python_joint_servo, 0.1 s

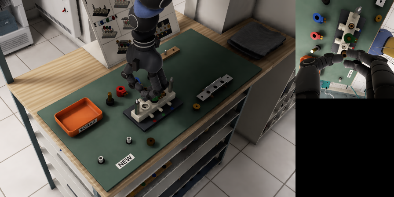R joints 117 15 -113 101 -70 24 -15, 726 33 127, -4 -1 -100, -99 -17 4, 3, tips 0 -16 158, 15 13 161, -15 7 159. Torso joints 605. Base. Camera 297 534 785, 44 -54 -72, -75 -66 4
arm.servo_j([2.037, 0.263, -1.975, 1.768, -1.227, 0.418, -0.260])
arm.gripper.move(0.003)
arm.move_thumb(0.000, -0.016, 0.158)
arm.move_index(0.015, 0.013, 0.161)
arm.move_middle(-0.015, 0.007, 0.159)
torso.move(0.605)
base.move(0.000, 0.000, 0.000)

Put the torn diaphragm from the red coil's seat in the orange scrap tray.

arm.servo_j([2.057, 0.232, -1.978, 1.717, -1.234, 0.456, -0.375])
arm.gripper.move(0.000)
arm.move_thumb(0.000, -0.013, 0.157)
arm.move_index(0.015, 0.006, 0.158)
arm.move_middle(-0.015, 0.008, 0.158)
